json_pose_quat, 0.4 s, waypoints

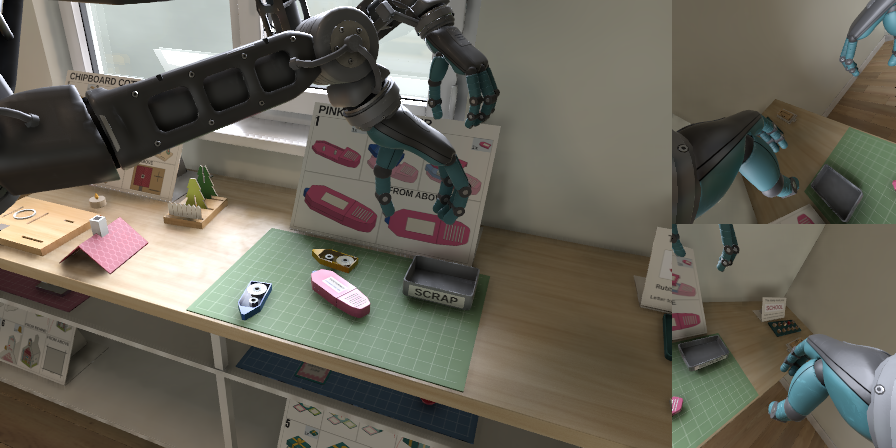R 457 -127 303, -2 3 -100, 90 43 0, 51, tips 16 18 124, 21 83 126, 4 85 125, -12 87 122. L 453 152 344, 2 0 -100, -93 38 -2, 50, tips 16 -19 124, 21 -82 126, 4 -85 125, -12 -87 122. Base. Camera 572 -697 593, -31 82 -48, 93 37 2
{"right": {"position": [0.457, -0.127, 0.303], "rotation": [0.016, -0.534, -0.845, -0.009], "gripper": 0.051, "thumb": [0.016, 0.018, 0.124], "index": [0.021, 0.083, 0.126], "middle": [0.004, 0.085, 0.125], "ring": [-0.012, 0.087, 0.122]}, "left": {"position": [0.453, 0.152, 0.344], "rotation": [0.009, -0.557, 0.830, -0.008], "gripper": 0.050, "thumb": [0.016, -0.019, 0.124], "index": [0.021, -0.082, 0.126], "middle": [0.004, -0.085, 0.125], "ring": [-0.012, -0.087, 0.122]}, "base": [0.000, 0.000, 0.000]}

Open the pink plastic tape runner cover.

{"right": {"position": [0.398, -0.070, 0.229], "rotation": [0.027, -0.444, -0.896, -0.012], "gripper": 0.065, "thumb": [0.015, 0.007, 0.125], "index": [0.021, 0.087, 0.125], "middle": [0.004, 0.087, 0.125]}, "left": {"position": [0.434, 0.120, 0.265], "rotation": [0.013, -0.325, 0.945, -0.031], "gripper": 0.064, "thumb": [0.015, -0.007, 0.125], "index": [0.021, -0.087, 0.126], "middle": [0.004, -0.086, 0.125]}}
